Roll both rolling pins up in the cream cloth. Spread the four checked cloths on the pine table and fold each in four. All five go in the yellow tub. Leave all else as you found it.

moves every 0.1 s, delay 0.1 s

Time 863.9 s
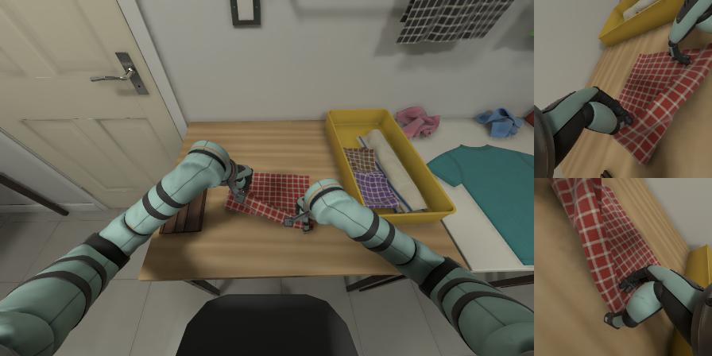C553 R524634308502596473492527596047t512509604i517569605m504570605e587611265 L482619325495599491451489414000t511455600i517464601m506451606e414605278 E500546

L503493502501497500500
Ri501501500 L502494501
L501495500500499500500
hold
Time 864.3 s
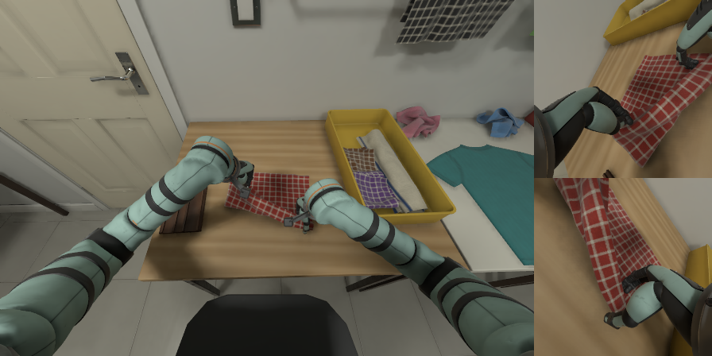C553 R524634308502596473492527596048t512509604i517570605m504570605e587611265 L483616326495599491455490411000t511455600i517464601m506451606e416604280 E500546

Li499510494
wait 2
Ri500500501
hold
R499498499
R498498499i500501500
R498497500
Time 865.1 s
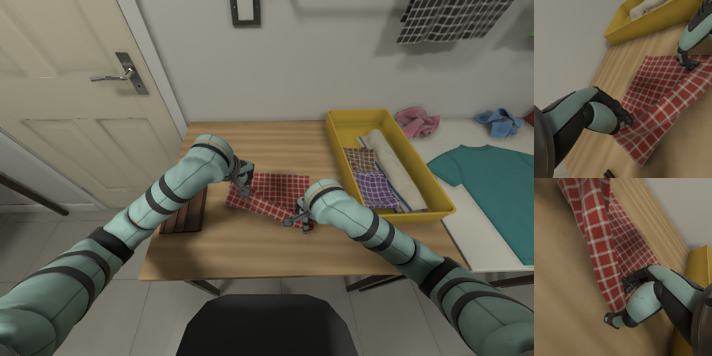C553 R524634308502596473492527596048t512509604i518570606m504570605e587611265 L483616327495599491455490411000t511455600i517464601m506451606e416604281 E500546

R497497500
R496498499501501500500
R495499499i500499500
R495499499501501500500
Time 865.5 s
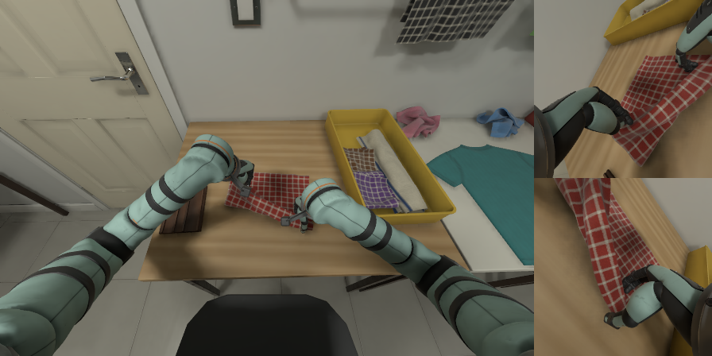C553 R522634308502596473493527596048t512509604i518570606m504570605e586611266 L483616327495599491455490411000t511455600i517464601m506451606e416604281 E500546

R496498498
R496498498501501500500
R497498497
R498498496501500500500t500503500
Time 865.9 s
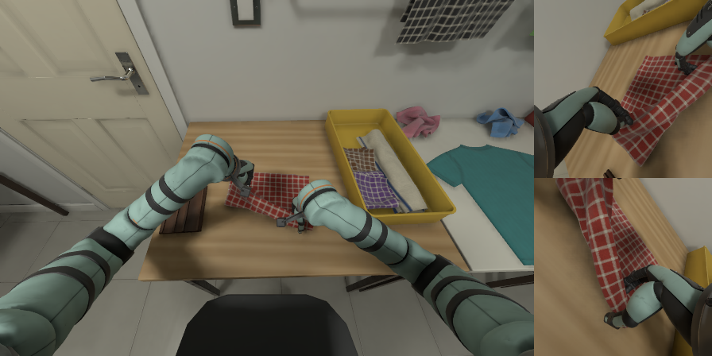C553 R520634308502597474495526597048t512509604i518570606m504570605e584612266 L483616327495599491455490411000t511455600i517464601m506451606e416604281 E500546

R498499495502500500500t501507500i500497499m500498500
R499498495t500505500i500496499m500495500
R500497495502501501500i500495500
R501497497503501501500t500503500i500495500m500495500
